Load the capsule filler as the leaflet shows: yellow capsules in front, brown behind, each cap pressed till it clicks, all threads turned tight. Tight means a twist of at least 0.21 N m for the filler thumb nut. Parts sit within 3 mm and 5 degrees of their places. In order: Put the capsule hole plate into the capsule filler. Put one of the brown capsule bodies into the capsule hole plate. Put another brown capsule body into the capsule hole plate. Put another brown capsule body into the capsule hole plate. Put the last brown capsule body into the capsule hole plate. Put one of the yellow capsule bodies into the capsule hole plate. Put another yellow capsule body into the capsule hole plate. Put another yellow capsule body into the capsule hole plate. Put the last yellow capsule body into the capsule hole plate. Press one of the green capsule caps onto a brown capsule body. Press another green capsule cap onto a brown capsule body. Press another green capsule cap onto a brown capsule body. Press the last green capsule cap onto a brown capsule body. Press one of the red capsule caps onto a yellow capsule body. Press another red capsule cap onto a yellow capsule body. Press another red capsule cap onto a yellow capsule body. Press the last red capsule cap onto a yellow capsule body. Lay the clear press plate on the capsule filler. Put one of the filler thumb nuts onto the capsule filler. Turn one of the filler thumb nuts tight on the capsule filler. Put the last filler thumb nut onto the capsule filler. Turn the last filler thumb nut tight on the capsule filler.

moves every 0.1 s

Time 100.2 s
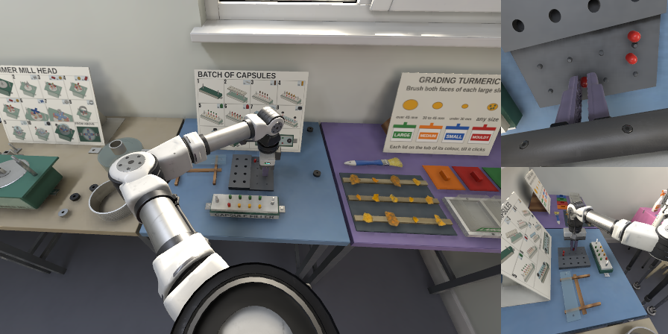C548 R513647372500600500504500600009e442583317

hold
R500500500500500500504
R500495500
R500487500
R499474496
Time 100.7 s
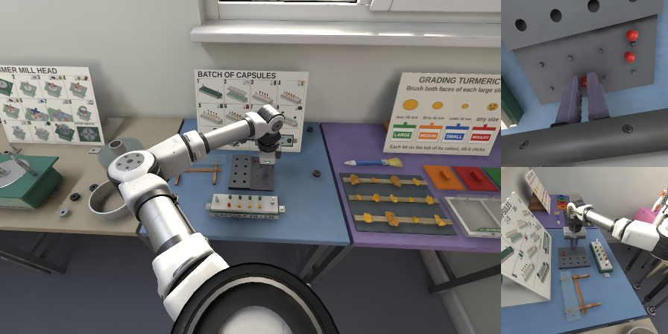C548 R513645372500600500504500600009e442581317

R498462491
R497462478
R494474462
R492487450e476498475
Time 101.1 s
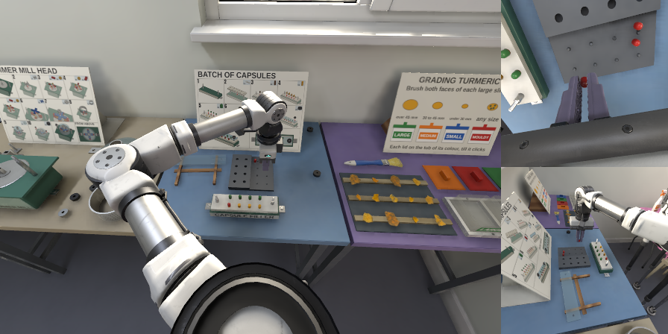C548 R512631363500600501504499600009e437574312

R491496446
R491502446
R491508447
R493512458
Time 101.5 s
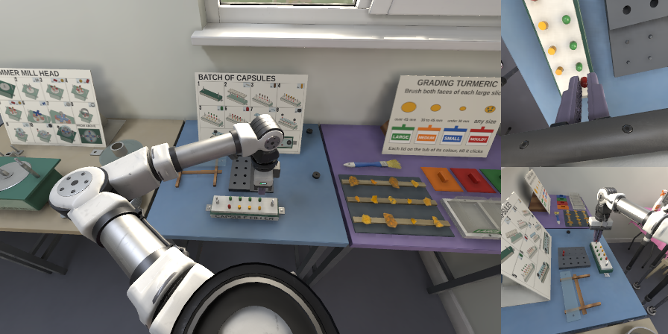C548 R508633340500600501504499600009e427577300

R496517476
R499516491
R500509498
hold
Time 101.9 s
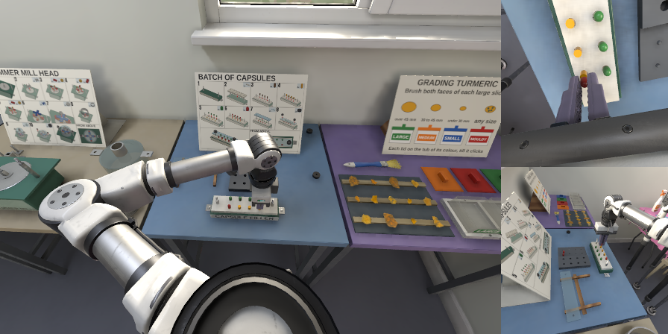C548 R507638333500600500504500600009e425580296

hold
R500502500
R500505499
R500507500
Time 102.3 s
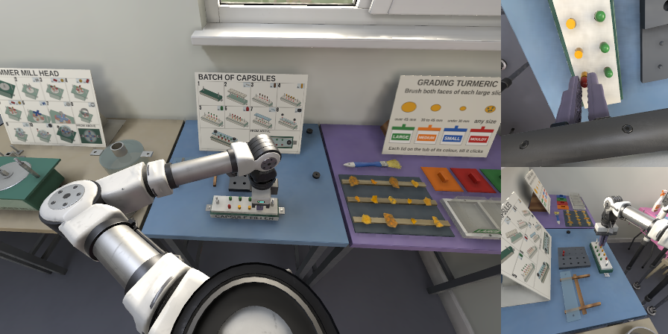C548 R507640333500600500504500600009e425581296

R500507500
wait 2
R500500500
hold
R500501500
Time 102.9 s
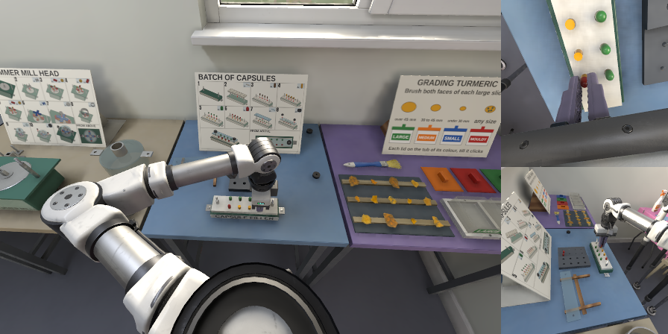C548 R507641333501600500504500600009e425581296

R500503500
R500506500
R500508500
R500508500
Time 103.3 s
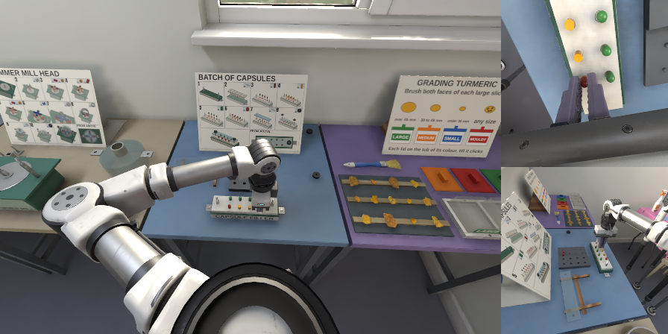C548 R507643333501600501504499600009e425582297

hold
hold
hold
R500503500
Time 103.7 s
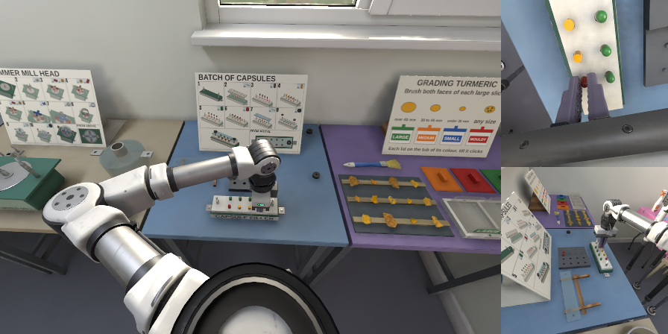C548 R507643333501600501504499600009e425582297

R500500500499500500510
R500500500500500500506
hold
hold
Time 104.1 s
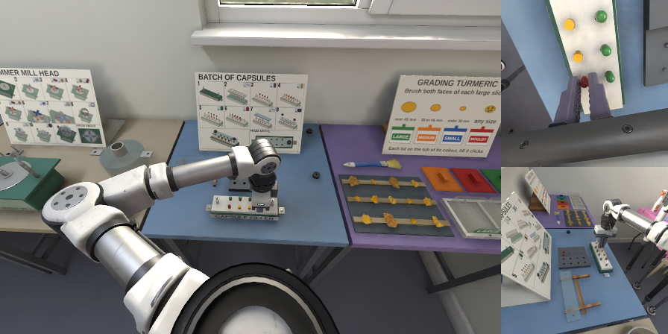C548 R507643333501600501504499600018e425582296

hold
hold
R500498500
R500490500
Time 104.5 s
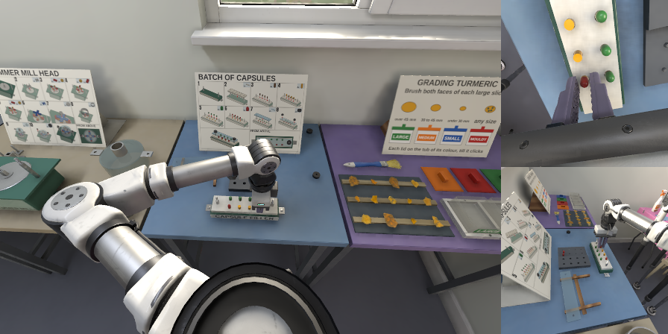C548 R507642333501600500504499600015e425582296

R499482504
R499478519
R499480537
R498488549e514496520
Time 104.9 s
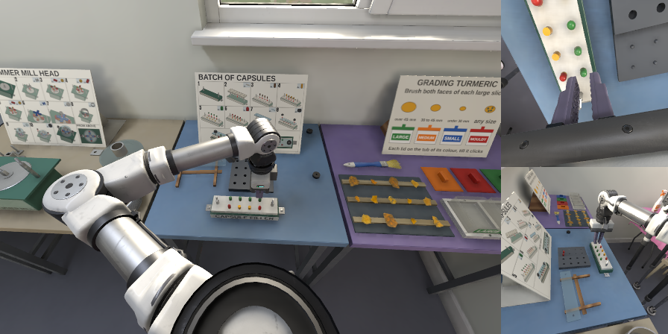C548 R507634344500600500504500600015e426577300

R497495554
R497499556
R497500557
R498500557
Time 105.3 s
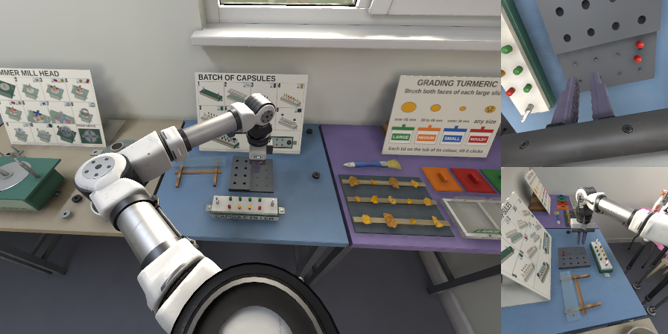C548 R505633368500600500504500600015e434576310

R498502556
R497513549
R497525538
R499529522
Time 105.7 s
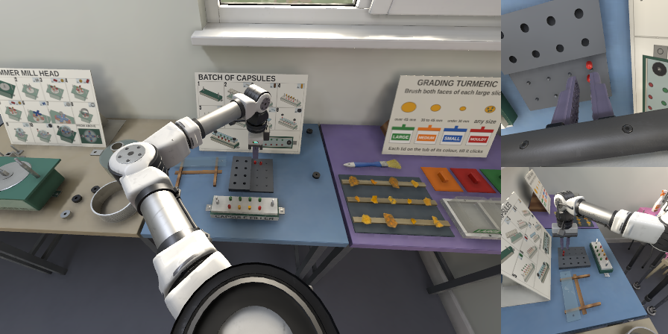C548 R504640387500600500504500600015e444578319

R500525508
R500514501
R500505499
hold
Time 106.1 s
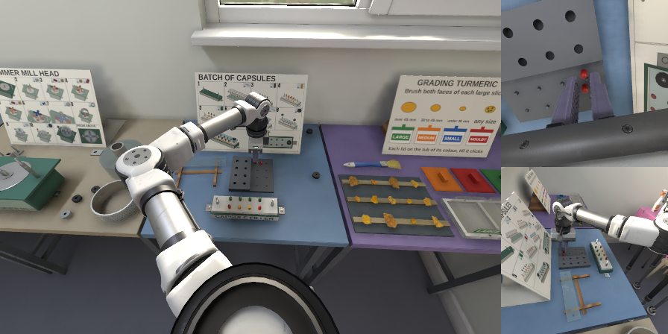C548 R504645388500600501504499600015e445581320

hold
R500505500
R500510500
R500512500
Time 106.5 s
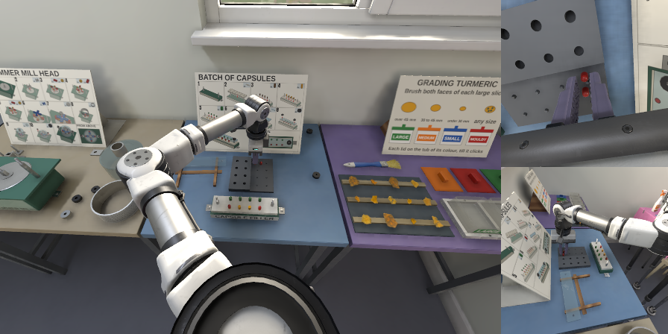C548 R504648388500600501504499600015e445582319

R500510500
R500506500
hold
hold
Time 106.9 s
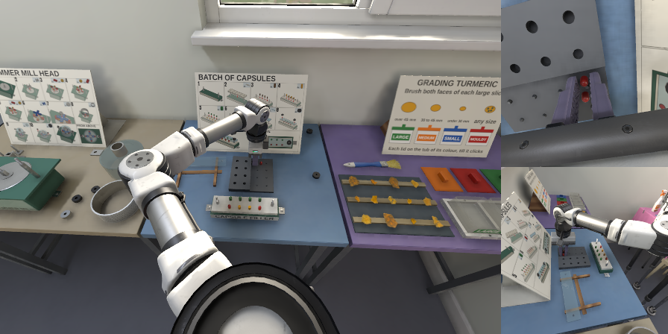C548 R504650388500600501504499600015e445583319

R500500500499500499494
hold
R500500500500500500500
hold
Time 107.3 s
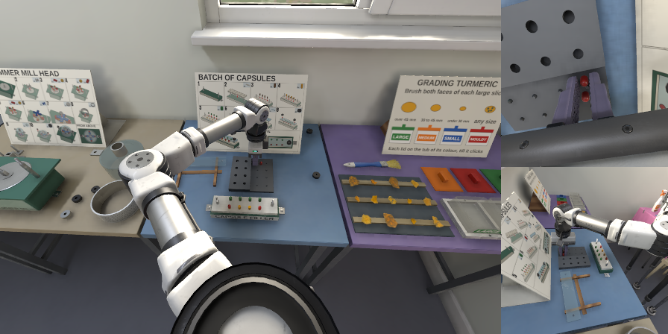C548 R504650388501600500504500600009e445583319

hold
R499500500500500500497
hold
R500500500
R500499500
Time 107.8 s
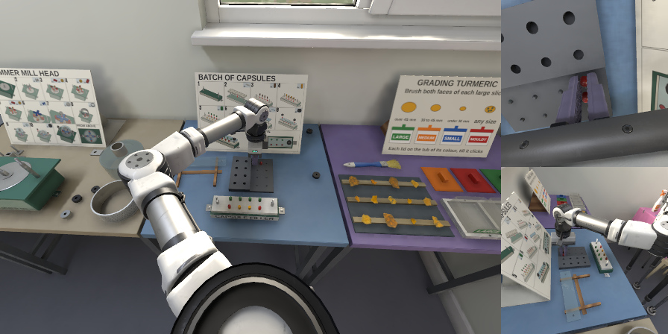C548 R504650388501600500504500600009e445583319

R500492500e500500500
R500483499
R500472496
R498464490
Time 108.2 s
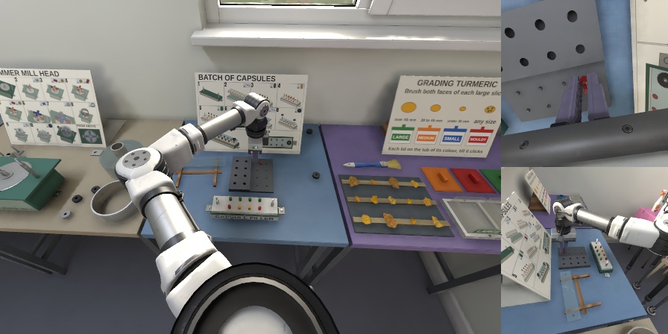C548 R504643387500600500504500600009e444581319

R494466477
R491476463
R489488455
R488497452
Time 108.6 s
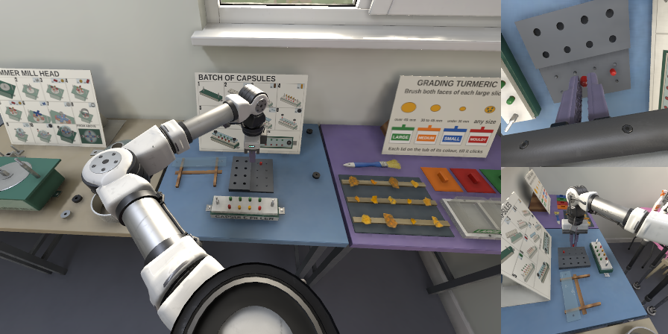C548 R501632373501600501504499600009e435576311

R487501450
R487501450e475505467
R488501450
R488502450
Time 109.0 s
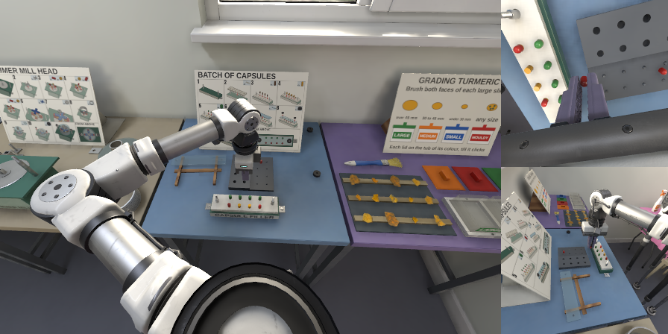C548 R495630351501600501504499600009e424574296

R488505453
R490511458
R494516473
R497517488
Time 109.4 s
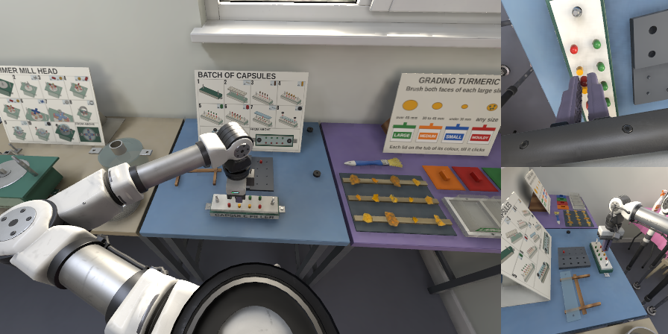C548 R491634335501600501504499600009e417576283

R499511497
hold
hold
hold
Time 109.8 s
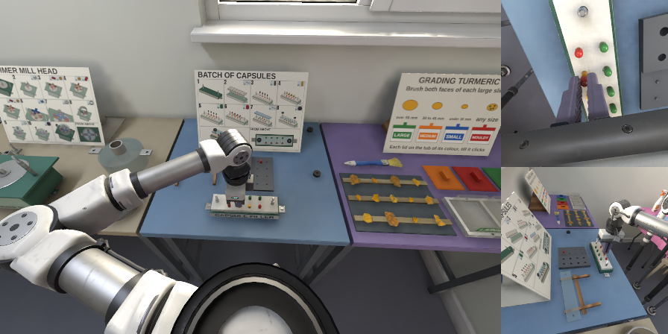C548 R491636334501600500504500600009e417577282

R501502500
R501505500
R500507500
R500507500
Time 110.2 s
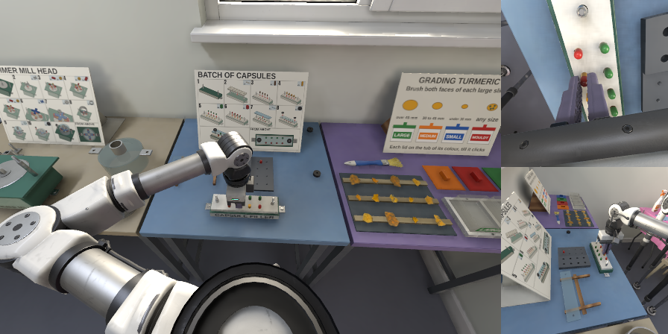C548 R491639334501600500504500600009e417578282

R500505500
hold
hold
hold
R500503500
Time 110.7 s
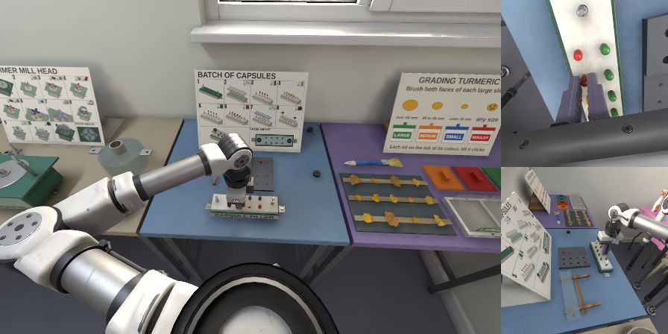C548 R491639334501600500504500600009e417579282

R500506500
R500508500
R500509500
R500509500
